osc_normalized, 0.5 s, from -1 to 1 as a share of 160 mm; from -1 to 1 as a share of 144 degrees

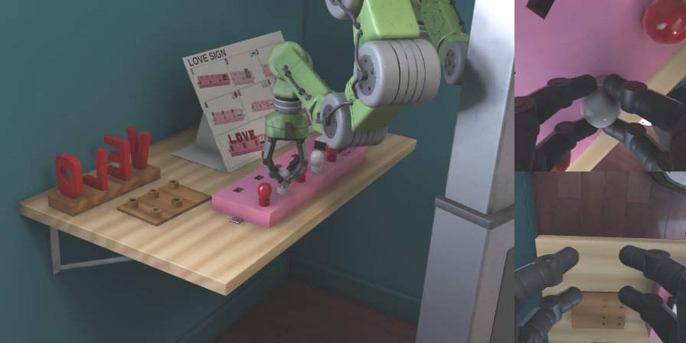R 405 -408 175, 0 0 -100, -35 94 0, 30, tips 18 -23 146, 18 23 147, -18 23 146, -18 -23 147. L 369 85 78, 0 1 -100, -62 -78 -1, 4, tips 20 9 145, 18 -11 146, -18 -9 145, -18 10 145. Base. Camera -723 1114 732, 69 -60 -40, -64 -76 4

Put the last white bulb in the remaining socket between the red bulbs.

[0.002, 0.001, 0.000, 0.000, 0.000, 0.000, 0.53, 0.000, 0.000, 0.000, 0.000, 0.000, 0.000, 0.000, 0.000, 0.000, 0.000, 0.000, 0.000, 0.001, -0.001, -0.002, -0.003, 0.001, -0.160, 1.00, 0.000, 0.000, 0.000, 0.000, 0.000, 0.000, 0.000, 0.000, 0.000, 0.000, 0.000, 0.000, 0.000, 0.000, 0.000]
